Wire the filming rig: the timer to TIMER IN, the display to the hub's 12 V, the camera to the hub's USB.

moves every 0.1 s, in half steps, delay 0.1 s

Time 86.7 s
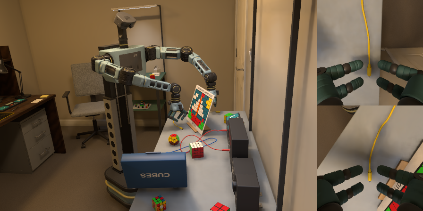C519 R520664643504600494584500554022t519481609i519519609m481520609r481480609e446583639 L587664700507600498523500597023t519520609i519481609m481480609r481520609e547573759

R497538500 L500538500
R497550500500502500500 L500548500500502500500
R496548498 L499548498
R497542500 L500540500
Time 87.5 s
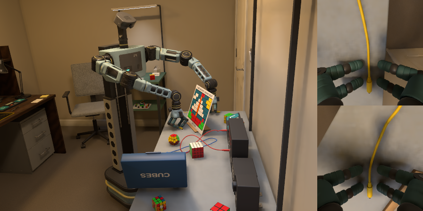C519 R520676643504600494584500554022t519481609i519519609m481520609r481480609e447590644 L588676700506600498524500597023t519520609i519481609m481480609r481520609e546580754

Ri500501500
Rt500505500i500495500m500495500r500505500 Lt500495500i500505500m500505500r500495500
hold
Rt500505500m500495500r500505500 Lr500495500
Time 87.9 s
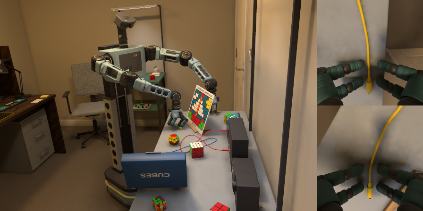C519 R520676643504600494584500554018t519483609i519517609m481518609r481482609e448590644 L588676700506600498524500597019t519517608i519483608m481482609r481518609e546581754

Rt500505501i500496501m500495500r500505500 Lt500496501i500504501m500505500r500495500
Rt500504501i500496501m500495500r500505500 Lt500496501i500504501m500505500r500495500
Rt500504501i500496501m500495500r500505500 Lt500496501i500504501r500495500
Rt500505500i500495500m500495500r500505500 Lt500496501i500504501m500505500r500495500
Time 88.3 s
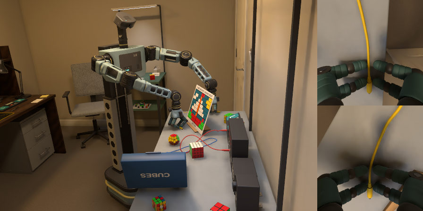C519 R520676643504600494584500554007t519489609i519512609m481512609r481488609e448590644 L588676700506600498524500597008t519512608i519488608m481488609r481512609e545581754

Rt500505500i500495500m500495500r500505500 Lt500496501i500504501m500505500r500495500
Rt500505500i500495500m500495500r500505500 Lt500496501i500504501m500502501r500495500
Rt500505501i500495501m500501500r500500499 Lt500496501i500504501m500499500r500501500
Rt500505500i500495500r500499499 Lt500495500i500505500
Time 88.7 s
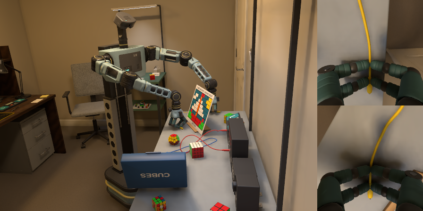C519 R520676643504600494584500554000t519494609i519508609m481508610r481491610e448590644 L588676700506600498524500597000t519507609i519492609m481491610r481508610e545581754

Rt500502498i500497498m500496497r500504497 Lt500495500i500505500
Rt500503497i500495496m500493497r500507497 Lt500499499i500501499m500501499r500498499
Rt500503496i500494495m500493496 Lt500497496i500506495m500506496r500493496
Ri500493495m500493496r500507496 Lt500496496i500507495m500507496
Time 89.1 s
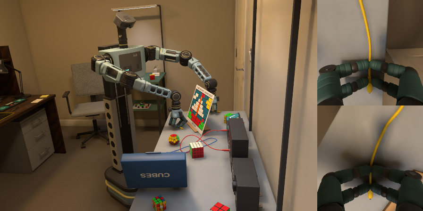C519 R520676643504600494584500554000t519494610i519508609m481507609r481493609e448590644 L588676700506600498524500597000t519506610i519492610m481490609r481509609e546581754

R497496500i500495496m500495497r500505497 L498496501i500506496m500505497r500495497
R497488500t500504497i500494496m500494496 L498488501t500497498i500505497m500503498r500497498
R497480500i500493496r500506496 L498478501t500496498m500504498
R496472501i500493495m500493495r500507495 L496470501i500506496r500496497
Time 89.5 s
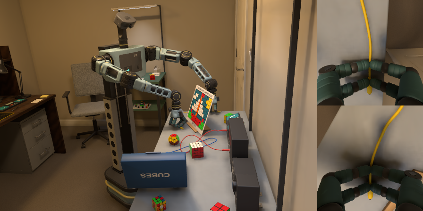C519 R520675643504600494584500554000t519494609i519508609m481507609r481493609e447590644 L588676700506600498524500597000t519506609i519492609m481492608r481507608e546580754

R494468502t500505496 L496466501t500497498i500505497m500503498r500497498
R494464502 L497462502t500496498m500504498
R493450500 L496446501t500496497i500506496r500496497
R490432500 L494426502i500507496m500505497r500495497
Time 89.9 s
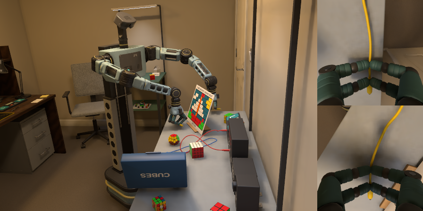C519 R520670643504600494584500554000t519494609i519508609m481507609r481493609e446587641 L588670700507600498524500597000t519506609i519492609m481492608r481507608e547577756

R480416497501496502500 L489406505501502502500i500508495e507448530
R470406497504492502500t500506496i500492494m500491494r500508494e475444459 L481392511501502504500t500495496i500508494m500506496r500494496e501442536
R463400493505488504500t500507495i500490493m500490493r500510493 L468384518502504506500i500509494
R456398490506486505500i500489492m500489492r500511492 L459378522503506508500t500494495i500509493m500507495r500493495
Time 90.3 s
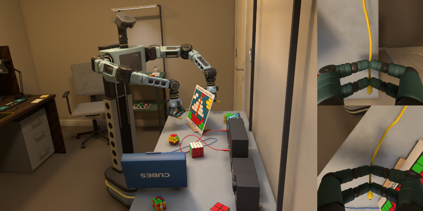C519 R517656643504600495583500556000t519495609i519508609m481507609r481493609e443579635 L586654701506600498525500597000t519506609i519493609m481492608r481507608e548569762

R452396488506484505500t500508494i500488491m500488491r500512491 L449376522503508508500i500510493m500508494r500492494
R451396486506484505500i500487490m500487490r500513490 L444376521503512508500t500493495i500510492
R448398483505486504500t500508493i500487489m500487489r500513489 L433380516503516508500i500511492m500509494r500491494
R445402483504488505500t500509493 L425384512502518506500t500493494i500511491m500510493r500491493
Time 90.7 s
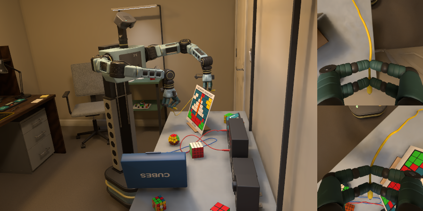C519 R509638641502600498577500563000t519495609i519507609m481507609r481493609e435569627 L578633705502600499530501595000t519506609i519493609m481492608r481506608e547560773

R446406480502492503500m500486488r500514488 L419388507502520503500t500492494i500512491m500510492r500490492
R445410478502494503500i500486489 L415390505501522502500i500512490m500511491r500489491
R444414477 L414392503501524502500t500492493i500513490
R444414477501496502500 L413396496501524502500t500491493i500513489m500512490r500488490e491464504
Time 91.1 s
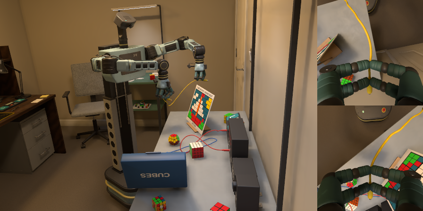C519 R499620637501600499574500567000t519495609i519507609m481507609r481493609e424560621 L563612706501600499543501590000t519505609i519493609m481492608r481506608e545553781

R444414474 L413408479501526502500i500514489e493458480
R444414474501496502500 L414422456503526500500
R444414474 L415436430503528500500
R444416474501496502500 L415448413501530502500
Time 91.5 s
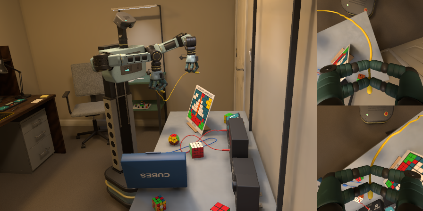C519 R491607633501600500573500568000t519495609i519507609m481507609r481493609e417556618 L550599701501600499554500584000t519505609i519493609m481492608r481506608e544548779

R445418475 L419458405501528502500t500491492
R449422477 L424464409500526503500
R458438483501498502500 L438470428498522501500
R470454489 L456478450498516501500
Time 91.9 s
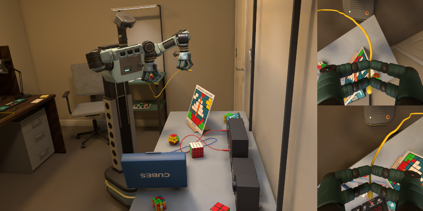C519 R482594629501600500572500570000t519495609i519507609m481507609r481493609e408551617 L537591686500600500567499574000t519505609i519493609m481492608r481506608e543541764

R483474497 L476488473
R493488500498498501500
hold
hold
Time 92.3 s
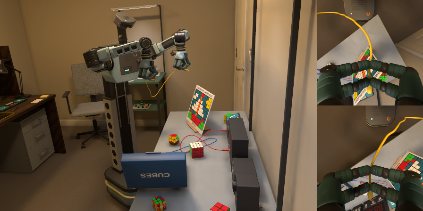C519 R480589628500600500571500570000t519495609i519507609m481507609r481493609e405549617 L533589680500600500571500570000t519505609i519493609m481492608r481506608e541539757

hold
hold
hold
hold
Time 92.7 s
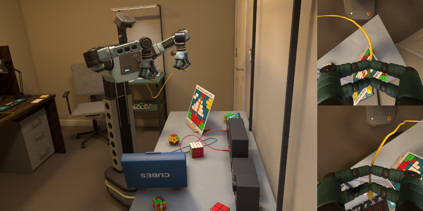C519 R480589628500600500571500571000t519495609i519507609m481507609r481493609e405549617 L533589680500600500571500570000t519505609i519493609m481492608r481506608e541539757

L500500503
hold
hold
hold
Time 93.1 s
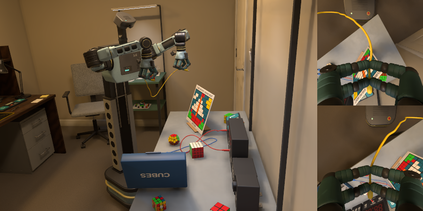C519 R480589628500600500571500571000t519495609i519507609m481507609r481493609e405549617 L533590680500600500571500570000t519505609i519493609m481492608r481506608e541540757

hold
hold
hold
B501498501
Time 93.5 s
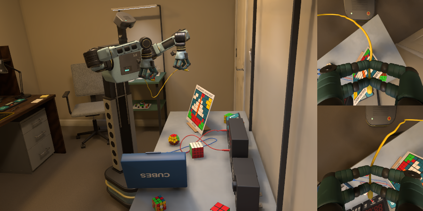C519 R480589628500600500571500571000t519495609i519507609m481507609r481493609e405549617 L533590680500600500571500570000t519505609i519493609m481492608r481506608e541540757

B503495503
L498500501 B506490505
B509484507
B512479510
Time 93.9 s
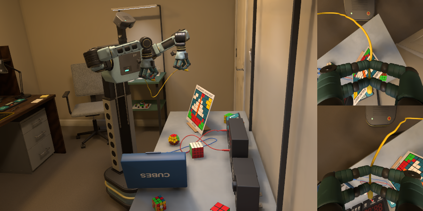C519 R480589625500600499570501572000t519495609i519507609m481507609r481493609e406549612 L533590678500600500570500571000t519505609i519493609m481492608r481506608e540540754

B515475513
B518471515
B521467517
B523462519
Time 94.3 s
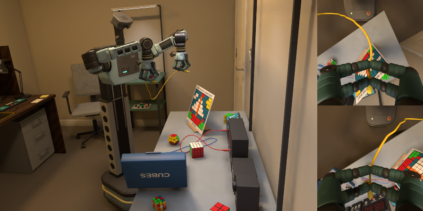C519 R482589612500600499567500575000t519495609i519507609m481507609r481493609e408549597 L532590668500600500567500574000t519505609i519493609m481492608r481506608e536540745

B525458521
B527455523
B530452525
B532449526
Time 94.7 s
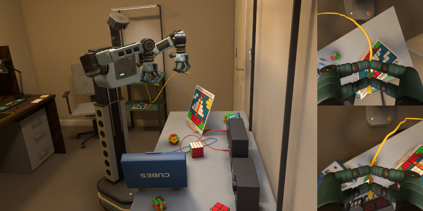C519 R485589594500600500561500579000t519495609i519507609m481507609r481493609e412549574 L531590654500600500561500579000t519505609i519493609m481492608r481506608e530540730

R500500500 B533447527
B535444528
B536442530
B537440531
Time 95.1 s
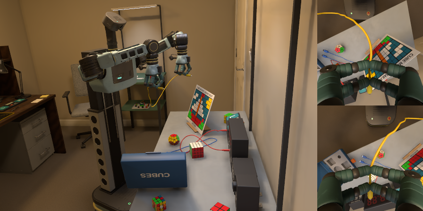C519 R491589572500600500554500584000t519495609i519507609m481507609r481493609e421549546 L532590635500600500554500584000t519505609i519493609m481492608r481506608e524540711

B538439531
B539438531
B539438532
B539438532
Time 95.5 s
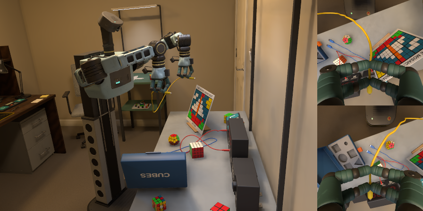C519 R500590548500600500546500589000t519495609i519507609m481507609r481493609e432549515 L535590614500600500546500589000t519505609i519493609m481492608r481506608e519540690

B539438532
B538439532
B537440531
B537441530
